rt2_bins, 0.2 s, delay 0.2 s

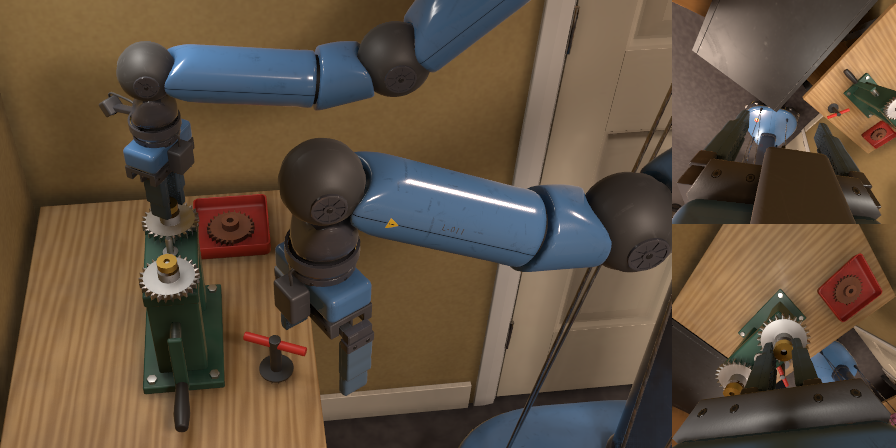R 595 -491 240, 0 0 -100, -88 -47 0, 25. L 637 -46 390, 0 0 -100, 0 -100 0, 94. Base. Camera 987 454 1142, -43 -59 -69, -81 58 1

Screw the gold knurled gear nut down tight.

0 128 128 128 128 128 51 255 128 128 128 128 128 128 0 128 128 128
